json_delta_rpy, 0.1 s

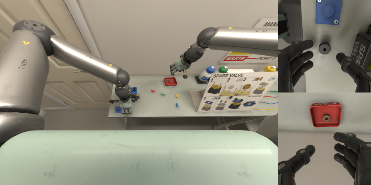R 597 -276 169, 36 -3 -93, -9 99 -6, 35, tips 0 -27 145, 23 25 146, 0 26 147, -23 25 146. L 356 80 55, -1 0 -100, 100 1 -1, 43, tips 0 31 145, 23 -29 147, 0 -29 147, -23 -29 146. Base. Head 0 60. Camera 122 -1 680, 50 0 -87, 0 -100 0

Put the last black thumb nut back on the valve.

{"left": {"position": {"x": 0.3, "y": -0.4, "z": -5.6}, "grip": 0.25, "thumb": {"thumb_x": 0.0, "thumb_y": -6.0, "thumb_z": -2.0}, "index": {"index_x": 0.0, "index_y": 4.2, "index_z": -1.0}, "middle": {"middle_x": 0.0, "middle_y": 3.2, "middle_z": -1.0}, "ring": {"ring_x": 0.0, "ring_y": 4.5, "ring_z": -0.7}}}
